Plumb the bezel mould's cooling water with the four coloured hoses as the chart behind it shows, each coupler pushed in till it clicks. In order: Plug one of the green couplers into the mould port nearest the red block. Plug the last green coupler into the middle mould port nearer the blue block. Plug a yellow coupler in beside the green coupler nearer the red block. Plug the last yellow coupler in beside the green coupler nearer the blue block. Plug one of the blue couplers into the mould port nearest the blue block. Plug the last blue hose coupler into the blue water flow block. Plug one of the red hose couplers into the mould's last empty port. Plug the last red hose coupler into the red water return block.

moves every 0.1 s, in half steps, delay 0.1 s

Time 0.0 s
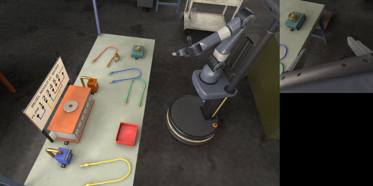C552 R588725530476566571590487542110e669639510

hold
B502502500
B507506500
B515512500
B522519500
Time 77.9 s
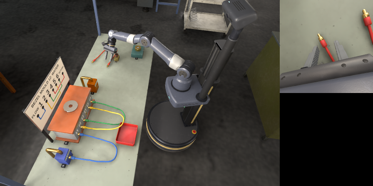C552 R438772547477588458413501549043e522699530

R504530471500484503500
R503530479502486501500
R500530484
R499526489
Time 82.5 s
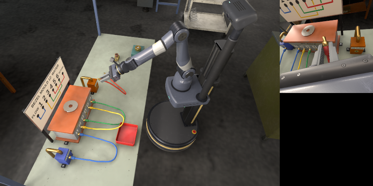C552 R445722437416552484484504599015e560646472

R505554425495518472500
R501562422493518468500
R499566425492514467500
R493574428492512467500
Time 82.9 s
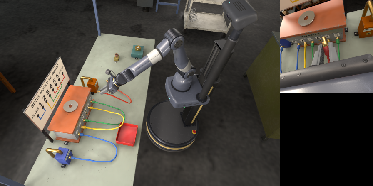C552 R446735420428570493499509600015e551654460

R484580439492510469500
R477588451492510472500
R468590467494508476500
R459592480494506482500
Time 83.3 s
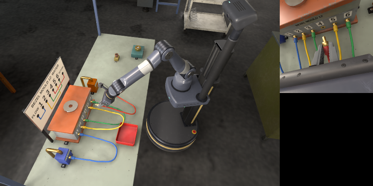C552 R442754408445584494509513599015e537669451

R454584489497504492500
R453568493498504496500
R459540499
R470518504
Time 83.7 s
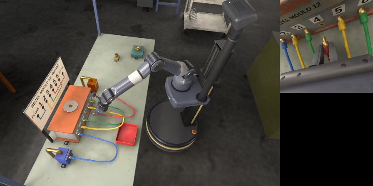C552 R432771405452587495513513598015e526684447

R485504505
hold
R500496503
R502498501
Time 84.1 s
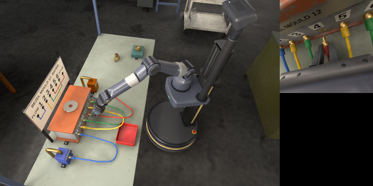C552 R429772405451587495513514598015e525686447

R499498502
R490498505
R483498507
R483498507
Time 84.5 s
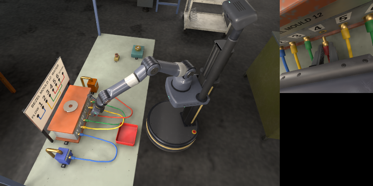C552 R426772406451587495513514598015e524688447

R485498505
R485496505
R488496505
hold
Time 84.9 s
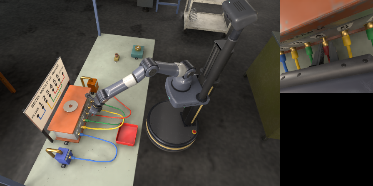C552 R424772406452588495513513598015e522691448

hold
R486498504
R476498506
R471498506
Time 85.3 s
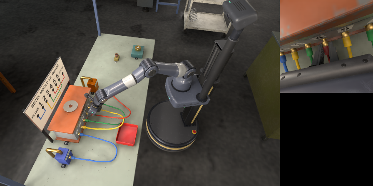C552 R423772406453588495514513598015e521693448

R466498505499500504500
R466498505
hold
hold
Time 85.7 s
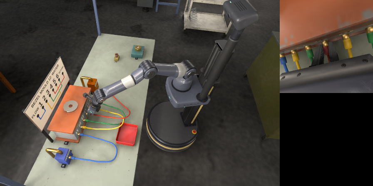C552 R422772406454589495514513598015e520695448

hold
R471498506
R468498507
hold
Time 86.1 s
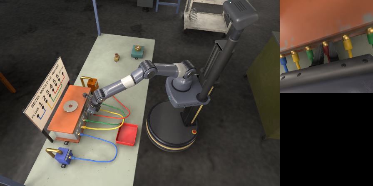C552 R421772406454589495514513598015e519696448

hold
R486498504
R499498502
R503498503
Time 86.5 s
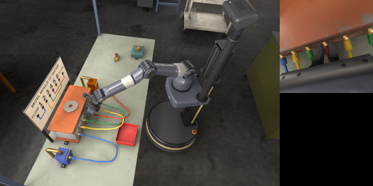C552 R421772406452587494513514598015e520694448

hold
hold
R500498503500500500517
hold
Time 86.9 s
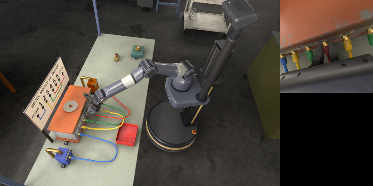C552 R421772406452587494513514598025e520693448

hold
hold
R504494501
R516478500
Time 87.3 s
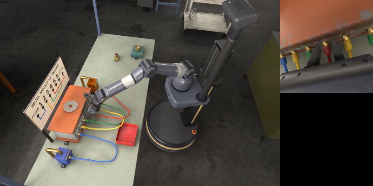C552 R421772406452587494513514598032e521693448

R531460501502502501500
R550444512502504501500
R563440528503508503505
R562448548508518507500
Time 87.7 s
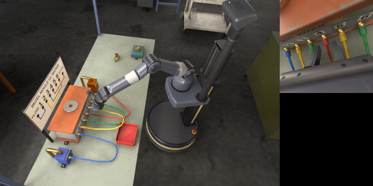C552 R433760410449586498518512598037e529678450

R554466563511526509506
R546480572512530513500
R542488576512532516500
R540496577512532516500
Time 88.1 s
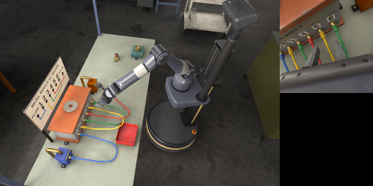C552 R442756425442580518538507592040e538667453

R538502578514530515505
R537508577515530516500
R536514574517530517500
R535520570516528519500
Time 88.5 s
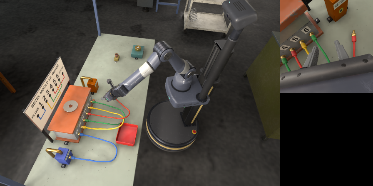C552 R449758440439570537554503584045e541664453

R533528569516526519500
R533538569515524516500
R533542563512520513500
R528538550509514505500
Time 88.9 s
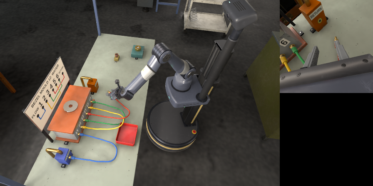C552 R455766454439558554567503574045e538667452

R518528534506508500500
R508516518
R505504507
hold
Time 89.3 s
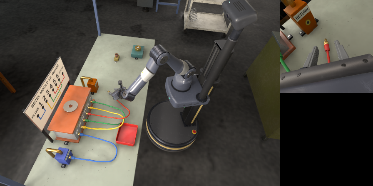C552 R458770458441557557570501572045e536669452

hold
hold
hold
R500500503
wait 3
R491512508500502500487
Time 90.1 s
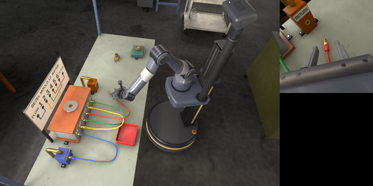C552 R457770458441557557570501571045e536669452

R478526513500504500500
R477534514500504500500
R485532511
R492528509500502500500
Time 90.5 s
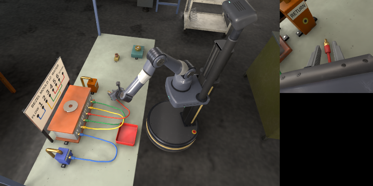C552 R453777461442557559572500570032e531675451

R496524507
hold
R502502501
hold
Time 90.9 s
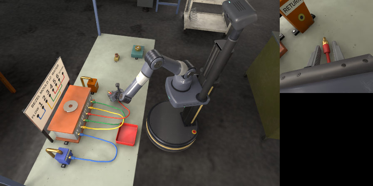C552 R453780461443557559572500569032e529677451

R502500501500500500468
hold
hold
hold
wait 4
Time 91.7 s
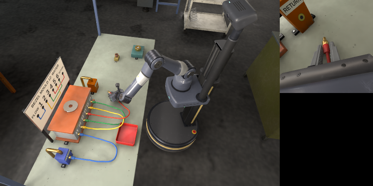C552 R453780461443557560572500569016e529677451

hold
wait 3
R498480506499496502500
R494462510499492502500
R491460511499482504500
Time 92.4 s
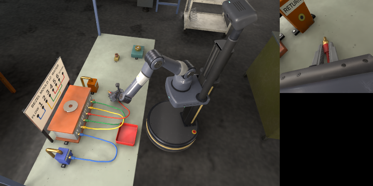C552 R452776462441557557570501571015e531674453

R488472508500472506500
R485478508500466506500
R484482510502464504500
R482488511500464503500
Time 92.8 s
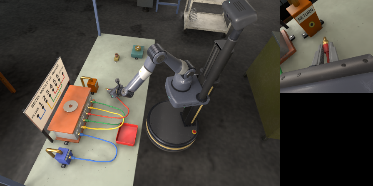C552 R449772463429554545554503584015e533668459

R482492511500464500500
R481494513500464497500
R481496513500466497500
R480496511501468496500
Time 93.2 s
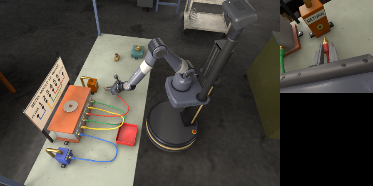C552 R444771465420555524531502595015e533666467

R477498512503470497500
R471498515501480498500
R470500514
R479498509
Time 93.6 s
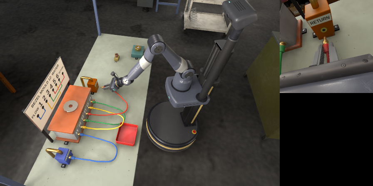C552 R439771468418557511513501599015e531666473

hold
hold
hold
hold
R494500500
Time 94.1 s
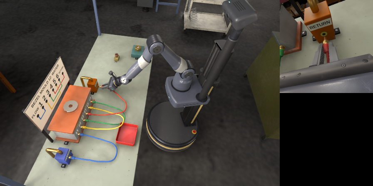C552 R437771468418556511514501599015e531667473

R489500501
R486500504
R486496504
R487496502
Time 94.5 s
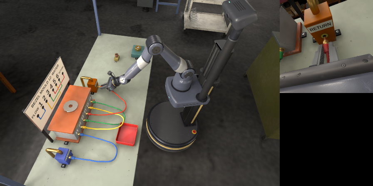C552 R433771469418557511514501599015e529668473

R487498502
hold
R496498502
hold
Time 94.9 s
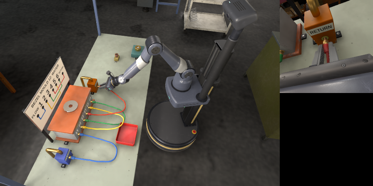C552 R432771469418557511514501599015e529669473

hold
R486498504
R474498506
R465498507
R461498506
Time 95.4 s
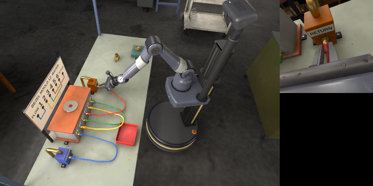C552 R431771469419558511514501599015e528669473

R461498506
hold
R469498505
hold
R472498505
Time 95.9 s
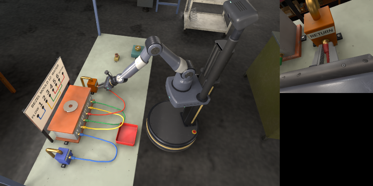C552 R430771469419558511514500599015e527670474

R486498504
R502498501
R504498501
hold
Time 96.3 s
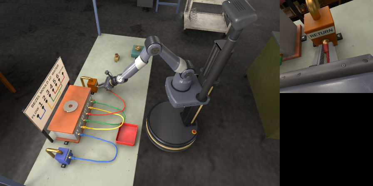C552 R430771469418557511513501599015e528669473

hold
hold
hold
R504498501
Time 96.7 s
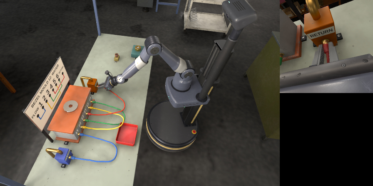C552 R430771469418557511513501599015e528669473

R506498500
hold
hold
R507498501500500500517
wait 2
